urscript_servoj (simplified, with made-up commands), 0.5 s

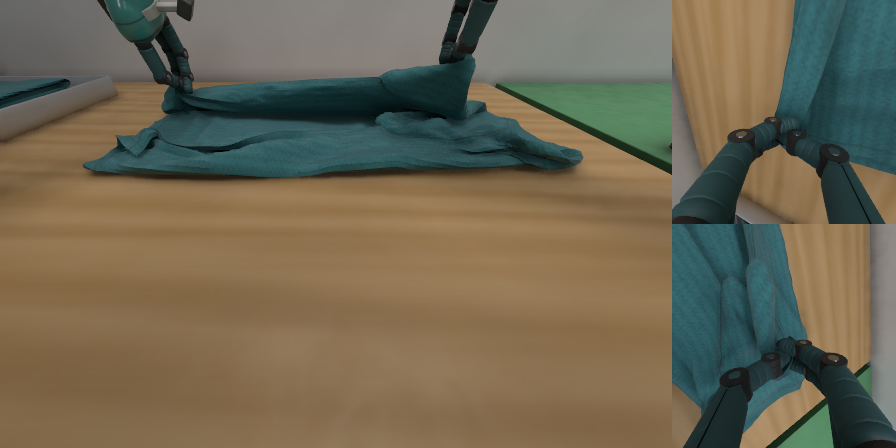R joints 83 56 -50 106 56 -89 75, 599 -168 111, 48 -1 -88, 86 -22 47, 0, tips 0 0 144, 12 2 146, -12 11 145. L joints 91 61 -69 76 -107 66 -141, 688 288 55, 40 1 -92, -92 0 -40, 0, tips 0 -1 143, 12 8 142, -12 -11 145. Torso joints 421. Base. Head 0 42. Camera 185 0 159, 74 0 -67, 0 -100 0
right: servoj([1.4522, 0.9717, -0.8654, 1.8425, 0.9704, -1.5605, 1.3076])
right: rq_move(255)
right: set_thumb([0.000, 0.000, 0.144])
right: set_index([0.012, 0.002, 0.146])
right: set_middle([-0.012, 0.011, 0.145])
left: servoj([1.5880, 1.0687, -1.1956, 1.3195, -1.8753, 1.1481, -2.4652])
left: rq_move(255)
left: set_thumb([0.000, -0.001, 0.143])
left: set_index([0.012, 0.008, 0.142])
left: set_middle([-0.012, -0.011, 0.145])
set_torso([0.421])
set_base([0.000, 0.000, 0.0000])
set_head([0.0017, 0.7325])

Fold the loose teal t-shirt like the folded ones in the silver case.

right: servoj([1.3677, 0.9862, -0.8738, 1.9446, 0.9559, -1.5582, 1.3687])
right: set_thumb([0.000, 0.027, 0.125])
right: set_index([0.012, -0.021, 0.133])
right: set_middle([-0.012, -0.010, 0.135])
left: servoj([1.5798, 1.0681, -1.1992, 1.3251, -1.8671, 1.1554, -2.4642])
left: set_thumb([0.000, -0.025, 0.125])
left: set_index([0.012, 0.021, 0.134])
left: set_middle([-0.012, 0.009, 0.135])
